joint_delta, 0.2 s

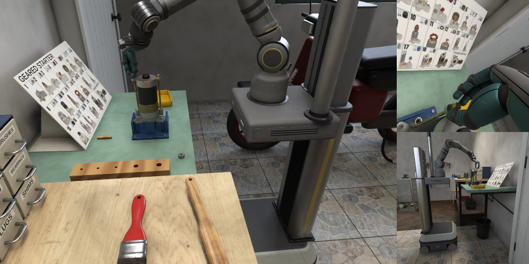R joints 22 25 43 94 -58 68 98, 537 3 1052, 0 0 -100, 53 -85 0, 15, tips 13 26 104, 20 53 105, 5 53 105. Torso joints 578. Base. Camera 406 919 1379, -8 -84 -53, -100 10 0

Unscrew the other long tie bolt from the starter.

R497504495508494492510498t500502500i500498500m500497500 B500500500
